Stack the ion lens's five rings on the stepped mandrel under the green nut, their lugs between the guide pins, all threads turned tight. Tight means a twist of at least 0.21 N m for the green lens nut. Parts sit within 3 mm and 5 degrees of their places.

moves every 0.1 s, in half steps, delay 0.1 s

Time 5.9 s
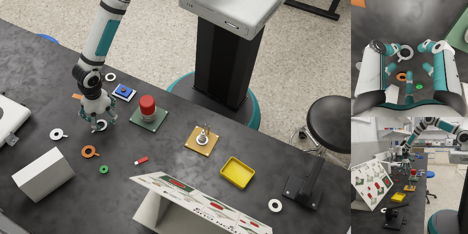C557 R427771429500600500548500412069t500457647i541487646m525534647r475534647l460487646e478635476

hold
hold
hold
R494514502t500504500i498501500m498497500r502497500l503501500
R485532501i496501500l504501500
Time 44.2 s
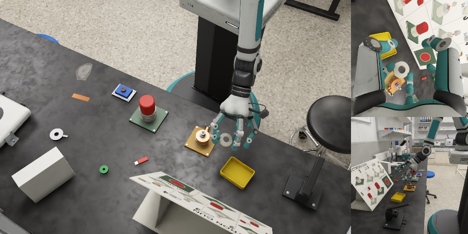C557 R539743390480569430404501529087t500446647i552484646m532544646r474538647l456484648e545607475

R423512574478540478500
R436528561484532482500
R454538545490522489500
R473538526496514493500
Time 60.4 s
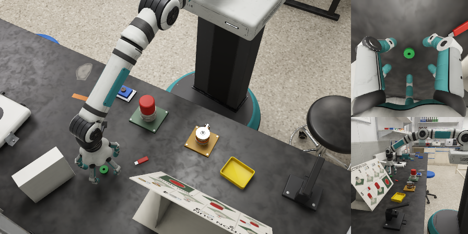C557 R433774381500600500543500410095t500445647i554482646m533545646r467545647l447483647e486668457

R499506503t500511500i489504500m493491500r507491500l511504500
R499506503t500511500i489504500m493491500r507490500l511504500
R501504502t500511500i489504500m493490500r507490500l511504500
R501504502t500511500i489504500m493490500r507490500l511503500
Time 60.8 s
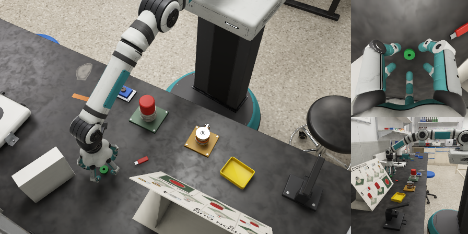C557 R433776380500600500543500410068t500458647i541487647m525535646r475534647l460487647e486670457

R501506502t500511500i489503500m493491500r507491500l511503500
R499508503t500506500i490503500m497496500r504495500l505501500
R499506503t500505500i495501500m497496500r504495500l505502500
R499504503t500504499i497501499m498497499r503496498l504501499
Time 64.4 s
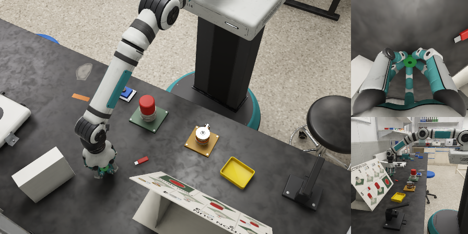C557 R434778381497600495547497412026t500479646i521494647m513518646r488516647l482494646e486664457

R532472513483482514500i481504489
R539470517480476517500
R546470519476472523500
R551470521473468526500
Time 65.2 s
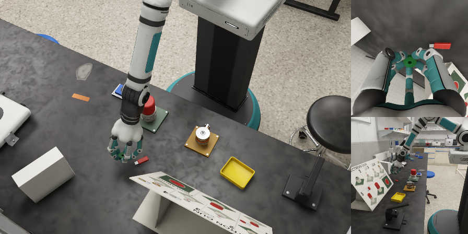C557 R453766387474585455581494442026t500479646i521494646m513518646r488516647l481494646e498628465

R585472533484444554500
R593472535497438556500
R598474535514436550500
R599476533531434543500
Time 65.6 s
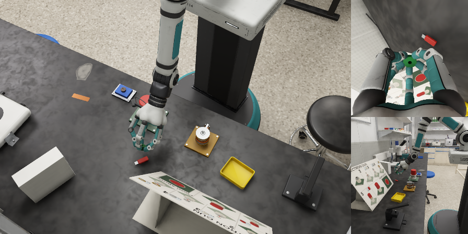C557 R471759393468567433595526480026t500479646i521494646m513518646r488516647l481494646e506621467

R592480529543436530500
R582486526550442519500
R573490524552446512500
R571494523553448508500
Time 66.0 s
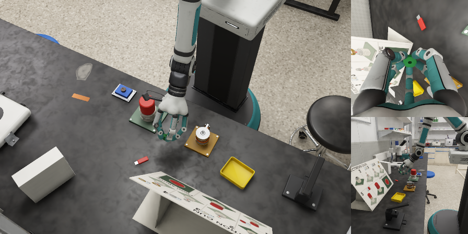C557 R492755400480579442582546534026t500479646i521494646m513518646r488516647l481494646e516611472

R570498521556448505500
R574502520559448500500
R573506518553452495500
R569508517544456494500
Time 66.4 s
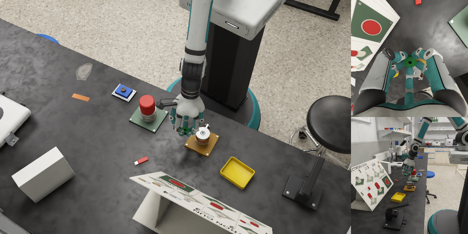C557 R508756406493596473557526578026t500479646i521494646m513518646r488516647l481494646e524608474

R556508515534466495500
R540508514524478496500
R522504510512488498500
hold
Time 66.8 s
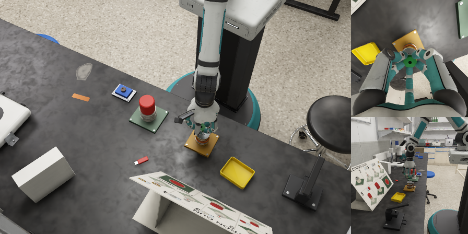C557 R521758410500600498534502594026t500479646i521494646m513518646r488516647l481494646e528611469

hold
hold
R501506502
R503512501
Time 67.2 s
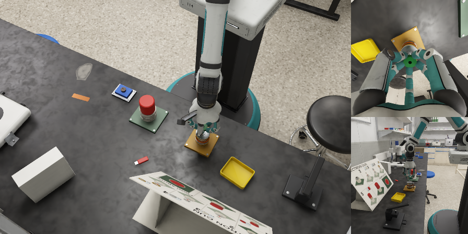C557 R522758410500600500533500595026t500479646i521494646m513518646r488516647l481494646e529612469

R503514501i481504490r514487490
R501514502
R499514503
R499514503498500501500
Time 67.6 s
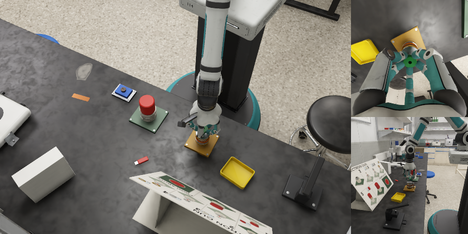C557 R522762410500600500533500595026t500479646i521493646m513518646r489517647l481494646e529614467

R501512502r512485490l516504491
R501510502
R499506503
Ri482506489l516503491
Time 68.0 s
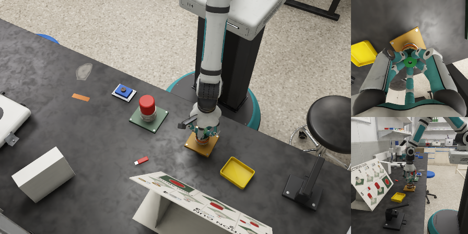C557 R522765410500600500533501595026t500479646i520492646m513518646r489517647l481495646e528616465

hold
hold
R500500500500522500500t501512494i483506491m489487491r510485490l515502492
R498500501500548500500t501511495i484506492m489487492r510486491l514501493
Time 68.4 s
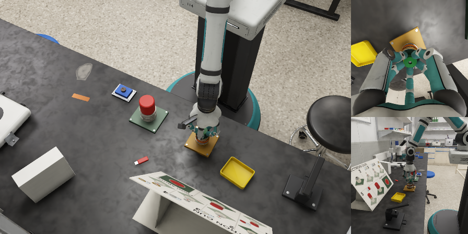C557 R522765410500600500535501594026t500479646i520493646m513518646r489517647l481495646e528616465

R498502501500574500500t501511495i485506492m489488492r509487492
R498502501500594500500t501510495l513501494
R498500501500602500500t501510495i485505492m490488493r509488492l512502494
R498502501500604500500t501510495m491488493
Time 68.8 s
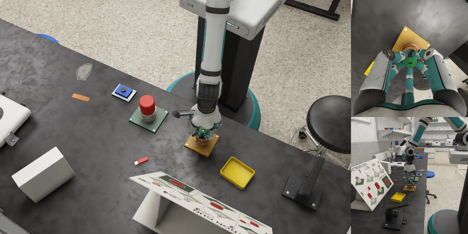C557 R522765410500600500581500558026t500479646i521494646m513518646r488516647l482494646e528616465

R499502503500606500500t501510495i485504492
R499500503500606500500t501510495
R499502503500604500500
R499502503500604500500
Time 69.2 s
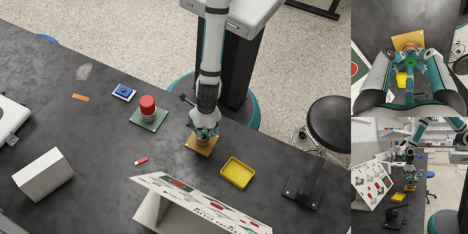C557 R522765410500600501599500483026t500479647i521493646m513518646r488516646l482494646e528616464

R499500503500606500500t501510495r509489493l511503494
R499502503500606500500
R499502503500604500500
R499500503500604500500
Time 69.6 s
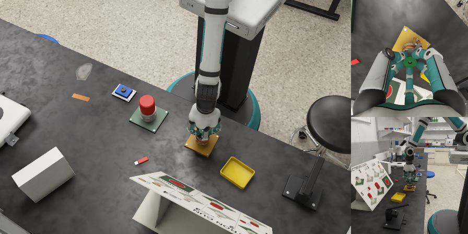C557 R521765410500600501557501418026t500479647i521493646m513518646r489516646l482494646e528616464

R499502503500606500500
R501502502498606501500
R501500502498604501500
R501500502500604500500
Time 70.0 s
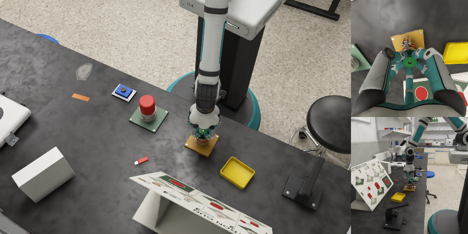C557 R521765410500600500482500402026t500478647i521493646m513518646r488516646l481494646e528616464

R501502502500604500500
R501502502500604500500
R501500502500606500500
R501500502500606500500
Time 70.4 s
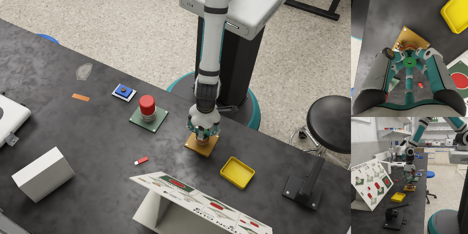C557 R522765411501600501417501444026t500478647i521493646m513517646r488516646l481494646e528616465

R501502502498604501500
R501502502498604501500
R501500502500604500500t501511495i487506493r508489493l512502494
R501500502500604500500
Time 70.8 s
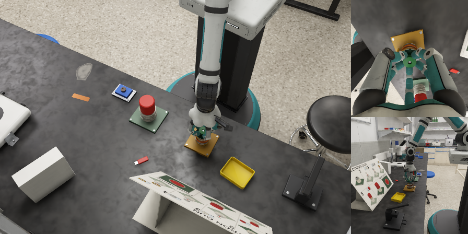C557 R522765411501600500402501519026t500479647i521493646m513518646r488516647l481494646e528616465

R500502500498604501500
R500502500498602501500
R500500500500600500500
R500500500500600500500
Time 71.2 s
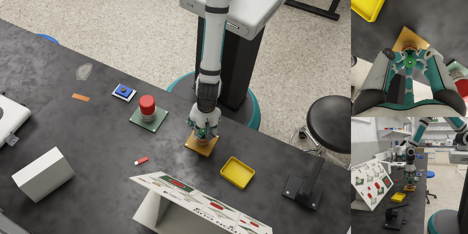C557 R522765411500600499443501582026t500479647i521494646m512518646r487516647l481493646e528616465

R500502500500588500500t501510495i486503493r511490493l512503494
R500500500500550500500
R501500502498516501500
hold
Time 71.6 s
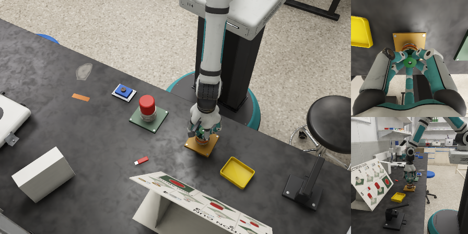C557 R522765410500600500490500599026t500479646i521494646m512518646r487516647l481493646e528616465

hold
R500500500500498500500t501507497i491502496m495492496r507493496l507502497
R500500500500496500500t500502499i498501499m499498499r502498499l502501499
R499502503500492500500t500499500i501500500m500501500r500501500l499500500
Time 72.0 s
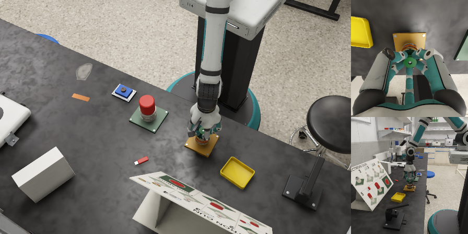C557 R522765410500600500489500599027t500479646i521494646m513519646r487517647l481493646e528616465

R499502503500484500500
R499500503500450500500t500499500i500499500m501500500r500501500l499499500
R499498503500416500500t500499500i501499500m501500500
R499498503500402500500t500496500i503498500m503502500r499503500l496499500
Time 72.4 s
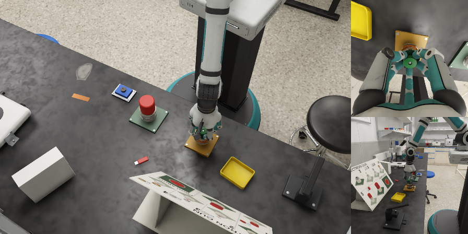C557 R522765410500600500462500592031t500478647i523494646m513520647r486518647l479492646e528616464

R501498502500398500500t500495500i504498500m503504500r497505499l494499500
R501498502499398498500m502503500r497505499l495499500
R499498503499400498500i501499500m501501500r498502499
R499498503500400500500l499500500
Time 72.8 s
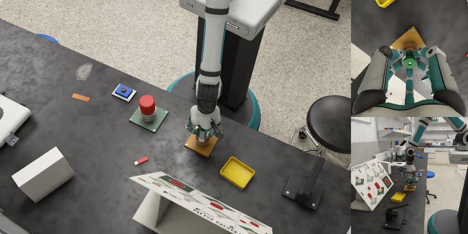C557 R522765410501600500408501540040t500473647i526492646m516523647r483523646l474491646e528616464

R499498503500398500500
R499498503500398500500r501500500
R499498503500398500500
R501498502500398500500
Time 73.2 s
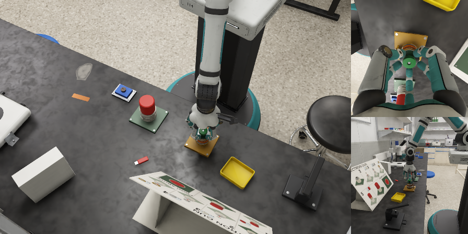C557 R522765410500600500407500464040t500472647i526491646m516523647r484523646l474491646e528616464

R501498502500398500500
R499498503500396500500
R499498503500396500500
R501496502500394500500
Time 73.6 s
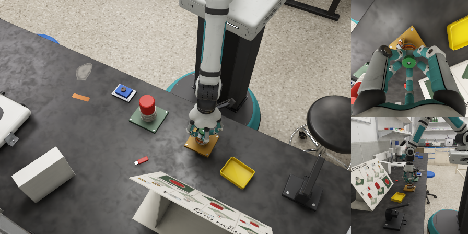C557 R522765410500600500460500409040t500472647i526491646m516523647r484523646l474491646e528616464

R501496502500394500500
R499498503500396500500
R499498503500398500500
R499498503500400500500
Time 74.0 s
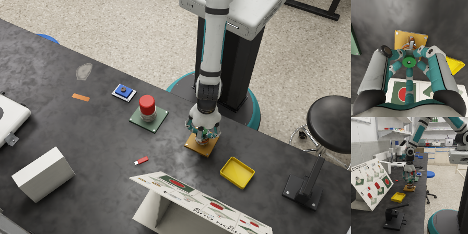C557 R522765410500600501537501407040t500472647i526491646m516523647r484523646l474491646e528616464

R501498502500400500500
R501498504500398500500
R499498504499398498500
R499498503499400498500
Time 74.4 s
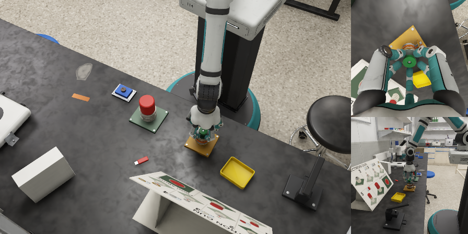C557 R522765410500600500592500460040t500472647i526491646m516523647r484523646l474491646e528616464

R499498503500400500500
R501498502500398500500
R501498502500398500500
R499498503498400501500
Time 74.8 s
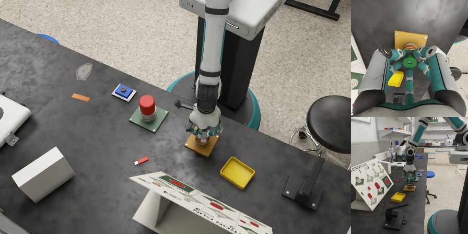C557 R522765410500600501594500535040t500472647i526491646m516523647r484523646l474491646e528616464

R499498503498400501500
R499496503500398500500
R501496502500414500500
R499498503500454500500
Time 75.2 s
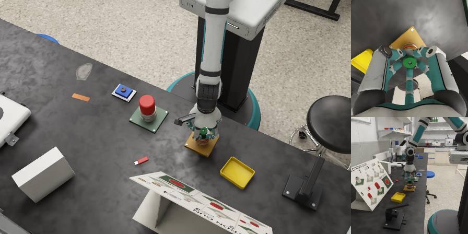C557 R522765410500600500544500590040t500472647i526491646m516523647r484523646l474491646e528616464

hold
hold
R501498502
Rt500503500i498501500m498497500r501498500l502501500
R501498502499502498500t500505500i496501500m497495500r502496500l504502500
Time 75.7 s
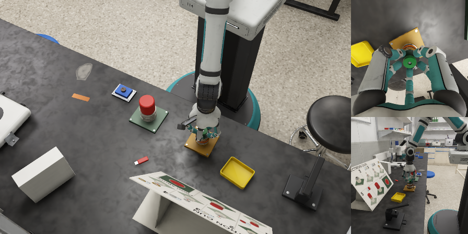C557 R522765410500600500532500595040t500472647i526491646m516523647r484523646l474491646e528616464

R499498503499506498500t500505500
R499498503500510500500t500505500i496501500m497495500r502496500l504501500
R499498503500526500500t500505500i496502500m498497500r503497500l505501500
R501498502500562500500t500501500i496502500m500500499r500501500
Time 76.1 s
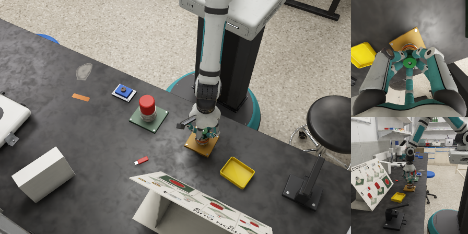C557 R522765410500600500536500593030t500478647i522492646m514519647r486519646l477493646e528616464

R501498502500590500500i495502500m499500499r500501500l505501500
R501498502500600500500t500505498i495502498m494494497r503495498l504501498
R501500504500600500500t500509496i490503494m490489494r506490495l508502495
R501500504500600500500t500512494i486505491m488486491r509487493l513504492
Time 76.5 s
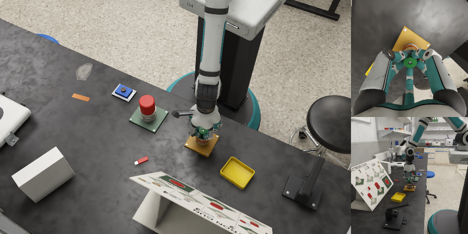C557 R522765410500600500583500556030t500479647i521493648m515519647r487519647l480494647e528616464

R501498502500602500500m489487492r508490494
R501498502500602500500i488506493
R501498502500602500500l513503493
R500498500500602500500
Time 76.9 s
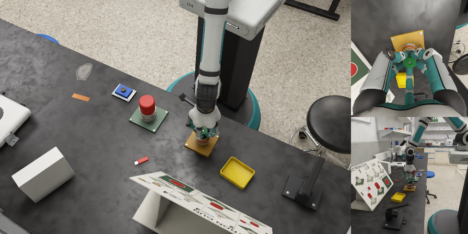C557 R522765411500600500599500483026t500480647i520493646m514517647r487517646l480494646e528616464

R500498500500602500500
R500498500500602500500
R502498499500600500500
R502498499498600501500
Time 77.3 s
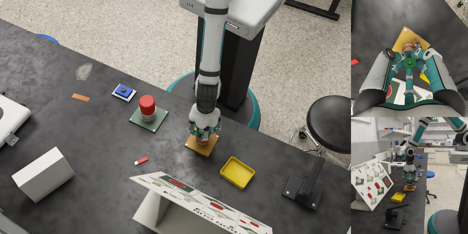C557 R522765411500600500558500419026t500480647i520493646m514517647r487517646l480494646e528616464

R500498500498602501500
R500498500500602500500
R500498500500602500500
R500498500500602500500
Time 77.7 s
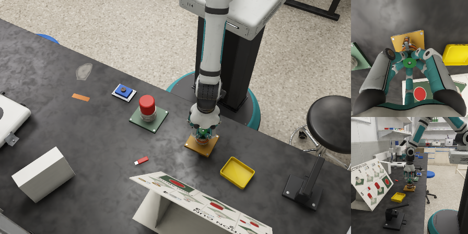C557 R522765411500600500485500401026t500479647i520493646m514517647r487517646l480494646e528616464

R500498500498602501500m489489493r509491494l513502494
R500498500498602501500
R500498500500600500500
R498498501500600500500
